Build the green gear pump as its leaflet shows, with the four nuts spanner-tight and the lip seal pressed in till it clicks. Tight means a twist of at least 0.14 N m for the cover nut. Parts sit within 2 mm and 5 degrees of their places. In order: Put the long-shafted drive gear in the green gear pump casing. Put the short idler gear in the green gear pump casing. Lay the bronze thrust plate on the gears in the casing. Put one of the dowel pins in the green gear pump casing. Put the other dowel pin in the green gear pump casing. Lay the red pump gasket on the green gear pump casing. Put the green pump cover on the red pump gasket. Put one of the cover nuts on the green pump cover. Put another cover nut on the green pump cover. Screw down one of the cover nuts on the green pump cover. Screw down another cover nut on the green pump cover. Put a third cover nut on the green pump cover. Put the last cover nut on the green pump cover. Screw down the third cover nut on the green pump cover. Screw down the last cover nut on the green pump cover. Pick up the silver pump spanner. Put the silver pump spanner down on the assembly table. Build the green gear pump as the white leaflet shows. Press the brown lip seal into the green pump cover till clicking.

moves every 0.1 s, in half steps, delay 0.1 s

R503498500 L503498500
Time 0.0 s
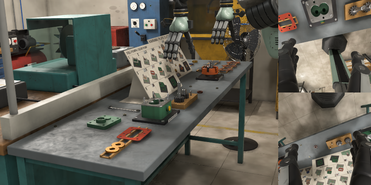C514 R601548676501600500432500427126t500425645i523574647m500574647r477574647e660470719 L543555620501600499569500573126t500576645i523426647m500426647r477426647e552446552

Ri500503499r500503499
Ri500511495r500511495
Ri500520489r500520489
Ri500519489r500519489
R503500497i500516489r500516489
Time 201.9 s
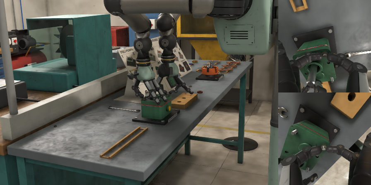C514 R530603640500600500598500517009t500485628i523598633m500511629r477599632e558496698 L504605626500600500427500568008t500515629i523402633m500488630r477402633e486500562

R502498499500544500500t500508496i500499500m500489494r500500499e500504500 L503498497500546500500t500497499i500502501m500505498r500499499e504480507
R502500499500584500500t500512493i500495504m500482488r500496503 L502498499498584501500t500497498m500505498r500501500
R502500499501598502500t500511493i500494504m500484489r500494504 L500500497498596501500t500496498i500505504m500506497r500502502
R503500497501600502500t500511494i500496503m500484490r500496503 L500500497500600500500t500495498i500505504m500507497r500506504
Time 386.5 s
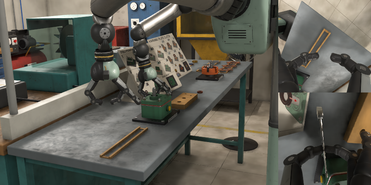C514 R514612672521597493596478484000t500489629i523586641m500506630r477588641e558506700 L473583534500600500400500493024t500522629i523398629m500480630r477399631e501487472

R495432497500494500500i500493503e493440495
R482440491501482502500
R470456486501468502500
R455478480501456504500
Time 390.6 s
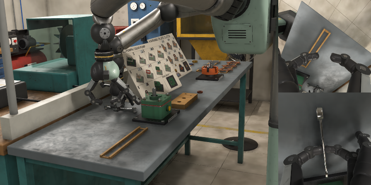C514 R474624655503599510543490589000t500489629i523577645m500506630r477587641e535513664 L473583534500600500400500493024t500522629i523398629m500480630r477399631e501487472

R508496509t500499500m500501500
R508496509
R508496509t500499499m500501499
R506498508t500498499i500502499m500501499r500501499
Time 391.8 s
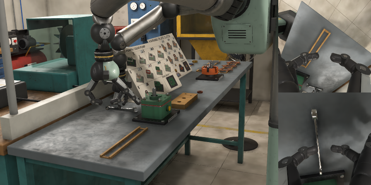C514 R477621660502600508543492590027t500476629i523600632m500521630r477599632e537510671 L473583534500600500400500493024t500522629i523398629m500480630r477399631e501487472

R500466497488500502500r500502498
R502468499490500500500i500503497r500501499
R504480499
R503492500498500501500
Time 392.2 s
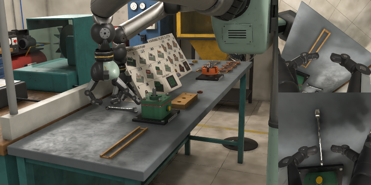C514 R476615659501600502543498590027t500477629i523599632m500521630r477602630e539506676 L473583534500600500400500493024t500522629i523398629m500480630r477399631e501487472

hold
hold
R503500500502528499500t500502500m500499501
R503500497502558499500
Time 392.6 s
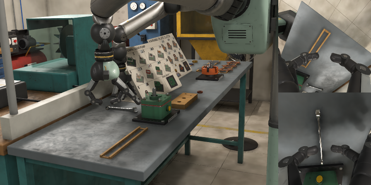C514 R476615659500600501546499589026t500477629i523599632m500521630r477602629e540505677 L473583534500600500400500493024t500522629i523398629m500480630r477399631e501487472

R503498497502568499500t500502499i500503498m500497499r500499501
R502498499503570497500t500501500i500503497m500499500r500501500
R502500499503568497500
R503498497503568497500t500501499i500501499m500497499r500499501
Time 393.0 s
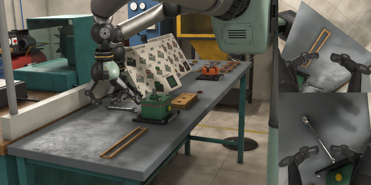C514 R476615659503600502584496554023t500479629i523601630m500519630r477603629e539509675 L473583534500600500400500493024t500522629i523398629m500480630r477399631e501487472

R503498497502568496500t500501500i500501499m500499500r500499500
R502498499500568497500t500499500e492512478
R503500497500568497500t500502499i500499501m500497499r500500499
R502498499500568497500t500501500i500501500m500499500r500503497
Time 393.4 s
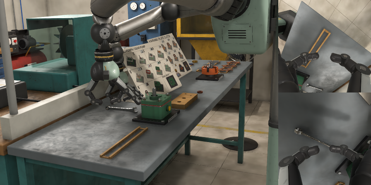C514 R476615658507600501599493512021t500479629i523602629m500518630r477600632e538513671 L473583534500600500400500493024t500522629i523398629m500480630r477399631e501487472

R503498497500568497500m500499500e493508482
R502498499500568497500t500503500i500498502m500496499r500503497
R502498499499568498500t500500501i500499500m500500501r500504496e495504491
R504498499497568497500t500501501i500501499r500502498
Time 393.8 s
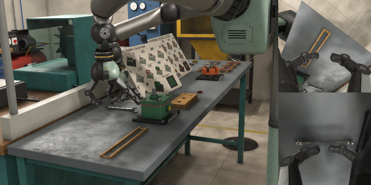C514 R475615657509600496589490455016t500481629i523601631m500515630r477598633e537514669 L473583534500600500400500493024t500522629i523398629m500480630r477399631e501487472

R506498501496570498500i500503497m500502501r500505495
R506500498496570498500
R506498501497568500500e508508519
R504498499497568500500e508502522
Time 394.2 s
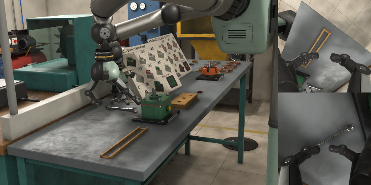C514 R475615657507599489554487417018t500481629i523600631m500517631r477598633e539517672 L473583534500600500400500493024t500522629i523398629m500480630r477399631e501487472

R504498499497568500500
R503498497496568501500
R506500498496570501500
R506500498496570501500
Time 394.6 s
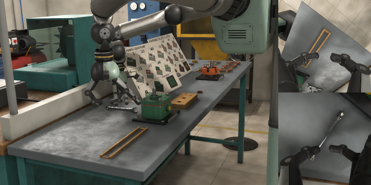C514 R475615656501599485506485401018t500481629i523600631m500517631r477598633e543518679 L473583534500600500400500493024t500522629i523398629m500480630r477399631e501487472

R503500497496568501500
R503502497496564501500e523516522
R504510499497544503500
R504522499498522501500
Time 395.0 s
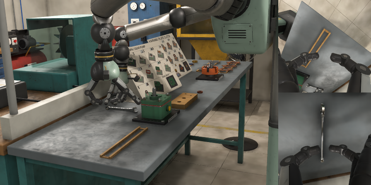C514 R475615656493598483459482411018t500481629i523600631m500517631r477598633e548523686 L473583534500600500400500493024t500522629i523398629m500480630r477399631e501487472

R503526500
R503524500500502500500
R503524500
R504522502
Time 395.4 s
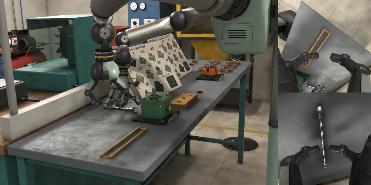C514 R475621655492598483454482413018t500481629i523600631m500517631r477598633e549526685 L473583534500600500400500493024t500522629i523398629m500480630r477399631e501487472

R504514502
hold
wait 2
Rt500504500i500502498m500496500
Rt500506500m500495500
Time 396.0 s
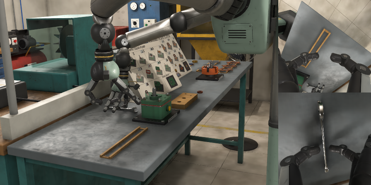C514 R475624656492598483454481413018t500481629i523600631m500517631r477598633e549528684 L473583534500600500400500493024t500522629i523398629m500480630r477399631e501487472

Rm500495500
Rt500504500m500495500
Rt500504500i500503497m500495500
Rm500495500
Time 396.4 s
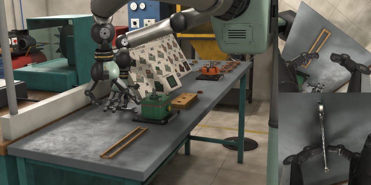C514 R475624656492598483454482413007t500487630i523599632m500511631r477598633e549528684 L473583534500600500400500493024t500522629i523398629m500480630r477399631e501487472

R503498500t500504499m500495500
Rt500500499m500499499
Rt500501498i500503498m500497497r500504497
Rt500503497i500499500m500494495r500501499
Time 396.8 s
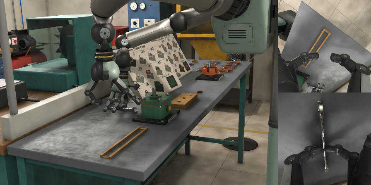C514 R475624656492598483454482413001t500489630i523599632m500508631r477598633e549528684 L473583534500600500400500493024t500522629i523398629m500480630r477399631e501487472

Rt500505496i500496504m500492495r500496503
Rt500504497i500494505r500494505
Rt500504498i500494505m500493497r500494505
Ri500493505r500493505
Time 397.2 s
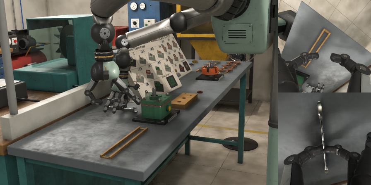C514 R475624656492598483454482413000t500489628i523596635m500506629r477595635e549528684 L473583534500600500400500493024t500522629i523398629m500480630r477399631e501487472

Ri500494504
Ri500495503
R504496502494500505500t500505497i500495503r500496502
R505494503485500510500i500495503r500496502
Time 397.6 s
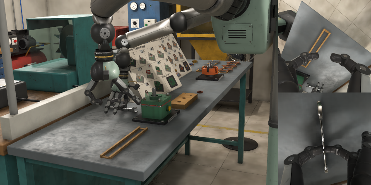C514 R475624656492598483454482413000t500489629i523589640m500506630r477589640e549528684 L473583534500600500400500493024t500522629i523398629m500480630r477399631e501487472

R507494505478500511500i500495503r500496502
R505494506475500513500r500495503
R504494505476500515500
R505494503476500515500
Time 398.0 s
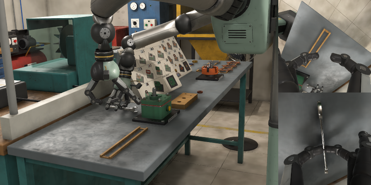C514 R475623656484594469456466417000t500489629i523584643m500506630r477584642e556530691 L473583534500600500400500493024t500522629i523398629m500480630r477399631e501487472

R505494503480500511500
hold
R502496499
hold
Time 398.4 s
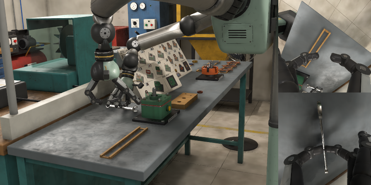C514 R476622657477588458459452422000t500489629i523583643m500506630r477581644e562533696 L473583534500600500400500493024t500522629i523398629m500480630r477399631e501487472

hold
R504498502502500499500t500502499m500497498
R505498503503500497500t500499500m500499500
R504498502506500498500m500501500
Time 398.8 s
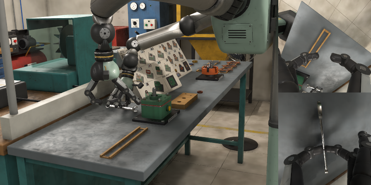C514 R476622657478588458458453422000t500489629i523583643m500507630r477581644e562533696 L473583534500600500400500493024t500522629i523398629m500480630r477399631e501487472

R503498500506500498500
R503498500506500498500t500499499m500501499
R503498503506500498500t500498500i500504498m500503500r500504498
R504498502505500496500t500494500i500506496m500507500r500507496
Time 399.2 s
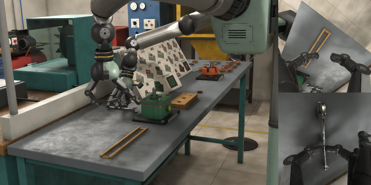C514 R476622657480590462458457420002t500488629i523583643m500508630r477581644e561532695 L473583534500600500400500493024t500522629i523398629m500480630r477399631e501487472

R505498503505500496500t500491500i500510493m500510500r500511493
R504500505506500498500t500491500i500510493m500511500r500513490
R503498503507498496500i500512491r500513490
R504494502513490494500t500497500i500509493r500510492
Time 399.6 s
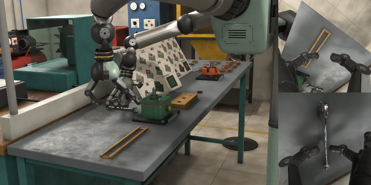C514 R476622658482592466457462418021t500479629i523594636m500518630r477594636e559531694 L473583534500600500400500493024t500522629i523398629m500480630r477399631e501487472

R504486502519480492500i500506495
R501476502527468489500
R501470502532460489500i500502498r500502499
R503468500536454491500
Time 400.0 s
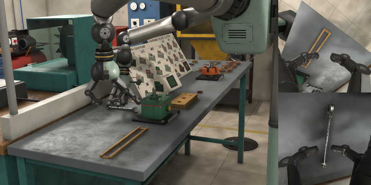C514 R476619658493598479471478407026t500477628i523601630m500521630r477601630e552526688 L473583534500600500400500493024t500522629i523398629m500480630r477399631e501487472

R506470501535456492500
R504480502522474495500
hold
hold
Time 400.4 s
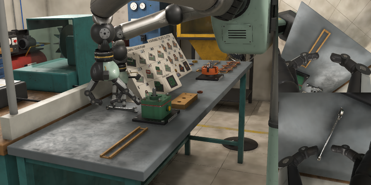C514 R477615659500600499495499400026t500477629i523602629m500521630r477603629e543518680 L473583534500600500400500493024t500522629i523398629m500480630r477399631e501487472

hold
hold
R504498499
R512498493499508498500t500504500m500497500e499492498
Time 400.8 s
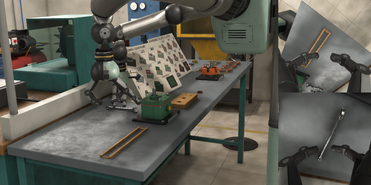C514 R477615659500600499495499400026t500477629i523602629m500521630r477603629e543518679 L473583534500600500400500493024t500522629i523398629m500480630r477399631e501487472

R525496483494520492500t500501500m500499500e497490497
R534496475490528490500t500503499i500497503m500496498r500497502e500494503
R538496474488532489500t500502500i500501500m500498500r500500499e504496507
R538498474486532489500t500500499i500501500r500501500e510494512
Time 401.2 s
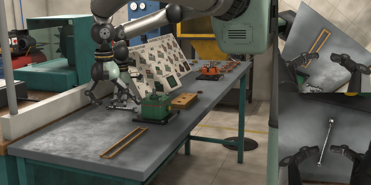C514 R482614655505600493479495402021t500479628i523602630m500519629r477601631e543516681 L473583534500600500400500493024t500522629i523398629m500480630r477399631e501487472

R538498474484534490500t500502499i500498501m500496499r500499502e510492518
R535502477488530492500t500501501i500500499m500499501r500501499e508492516
R528508480489522493500t500501500i500501500m500498500r500500501e509502511
R518516488492514496500t500500501i500502498m500501501r500502499e507512505
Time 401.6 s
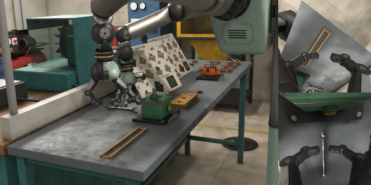C514 R489615649510598482457488411018t500481628i523601630m500516630r477601630e546515685 L473583534500600500400500493024t500522629i523398629m500480630r477399631e501487472

R509522495
R506524501
R504522502500500500500
R503516500t500501500
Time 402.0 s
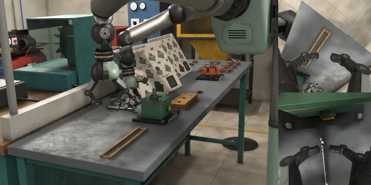C514 R491620648511597479452487413018t500481629i523602629m500517630r477601630e547517686 L473583534500600500400500493024t500522629i523398629m500480630r477399631e501487472

R503508500i500500501r500502498
hold
hold
hold
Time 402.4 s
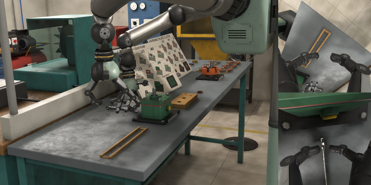C514 R491622648510597479452487413017t500482629i523603629m500517630r477601631e547519685 L473583534500600500400500493024t500522629i523398629m500480630r477399631e501487472

Rt500503500m500497500r500502498
Rt500505500m500495500
hold
Rt500504500m500495500r500502498
Rt500503500m500495500
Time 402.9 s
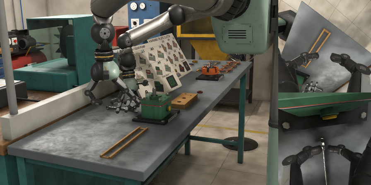C514 R491622648510597479452487413009t500486629i523602630m500512630r477600631e547519685 L473583534500600500400500493024t500522629i523398629m500480630r477399631e501487472

Rt500503500m500495500
Rt500504500m500495500
Rt500500499m500499500
Rt500501498i500499501m500497497r500501499
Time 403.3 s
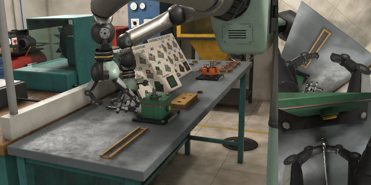C514 R491622648510597479452487413003t500488630i523602630m500508631r477600632e547519685 L473583534500600500400500493024t500522629i523398629m500480630r477399631e501487472

Rt500503497i500496503m500494495r500498501
Rt500504497i500493506m500493495r500495504
Ri500494505m500494497r500494505
Rt500504498i500494505r500496503
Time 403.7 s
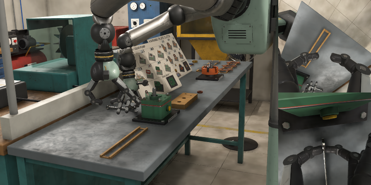C514 R491622648510597479452487413001t500488628i523598634m500507629r477594636e547519685 L473583534500600500400500493024t500522629i523398629m500480630r477399631e501487472

Ri500493505r500497502
Rm500494497
R504498502t500505498i500496503r500498502
R507498505489500506500i500496502r500497502
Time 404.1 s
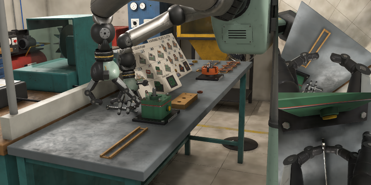C514 R491622648510597479452487413001t500488628i523591639m500507629r477590639e547519685 L473583534500600500400500493024t500522629i523398629m500480630r477399631e501487472

R508498509471500516500r500498501
R511500514458500524500
R511500514450500528500i500496502m500493497
R510500512459500523500i500494503
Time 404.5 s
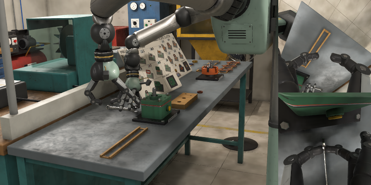C514 R491622649501593462455467417001t500489628i523586641m500507630r477585643e556522695 L473583534500600500400500493024t500522629i523398629m500480630r477399631e501487472

R505498506479500512500
Ri500496502r500505497
Ri500496502
hold
